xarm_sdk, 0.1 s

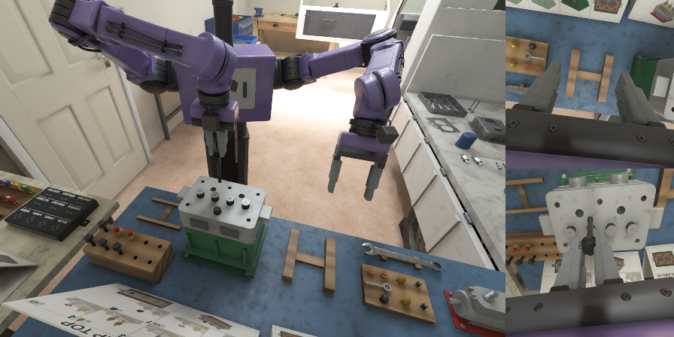R 453 -48 360, 0 -1 -100, 31 95 -1, 16. L 608 234 339, 42 -18 -89, -41 -91 0, 68. Base. Camera 928 -45 701, -75 14 -65, 15 99 3
right.set_servo_cartesian([453.3, -48.1, 360.0, -179.3, 0.1, 161.7])
right.set_gripper_position(146)
left.set_servo_cartesian([607.9, 233.8, 339.1, -179.8, -27.1, -24.5])
left.set_gripper_position(614)
base.move(0.0, 0.0, 0.0)

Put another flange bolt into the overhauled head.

right.set_servo_cartesian([444.2, -22.8, 360.9, -179.8, 0.0, 166.7])
right.set_gripper_position(0)
left.set_servo_cartesian([607.7, 233.8, 339.1, -179.8, -27.1, -24.5])
base.move(-0.1, 0.0, 0.0)
